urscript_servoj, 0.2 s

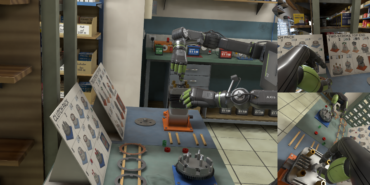R joints 98 22 -87 72 118 -69 -41, 529 -6 245, 1 -1 -100, 2 100 -1, 0, tips 14 35 124, 17 57 125, 7 44 72, -10 40 63, -21 40 57. L joints 57 83 -69 110 49 -4 73, 539 305 216, 46 -63 -63, -86 -15 -48, 15, tips 15 -26 124, 15 -68 125, 6 -43 74, -10 -40 66, -21 -39 60. Torso joints 456. Base. Camera 733 1591 611, 0 -96 -27, -100 -1 5
servoj([1.7158, 0.3906, -1.5173, 1.2608, 2.0635, -1.2097, -0.7150]) # right
rq_move(255) # right
set_thumb([0.014, 0.035, 0.124]) # right
set_index([0.017, 0.057, 0.125]) # right
set_middle([0.007, 0.044, 0.072]) # right
set_ring([-0.010, 0.040, 0.063]) # right
set_little([-0.021, 0.040, 0.057]) # right
servoj([1.0016, 1.4484, -1.1975, 1.9158, 0.8481, -0.0612, 1.2723]) # left
rq_move(215) # left
set_thumb([0.015, -0.026, 0.124]) # left
set_index([0.015, -0.068, 0.125]) # left
set_middle([0.006, -0.043, 0.074]) # left
set_ring([-0.010, -0.040, 0.066]) # left
set_little([-0.021, -0.039, 0.060]) # left
set_torso([0.456])
set_base([0.000, 0.000, 0.0000])

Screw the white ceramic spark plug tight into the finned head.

servoj([1.8156, 0.4694, -1.6564, 1.4845, 1.8752, -0.9741, -0.1768]) # right
set_thumb([0.017, 0.050, 0.119]) # right
set_index([0.019, 0.042, 0.120]) # right
set_middle([0.007, 0.044, 0.068]) # right
set_ring([-0.010, 0.040, 0.061]) # right
set_little([-0.021, 0.039, 0.056]) # right
servoj([0.9773, 1.4460, -1.1782, 1.9124, 0.8326, -0.0571, 1.2832]) # left
rq_move(214) # left
set_thumb([0.015, -0.025, 0.125]) # left
set_index([0.015, -0.069, 0.125]) # left
set_little([-0.021, -0.039, 0.059]) # left
set_torso([0.458])
set_base([0.000, 0.000, -0.0001])
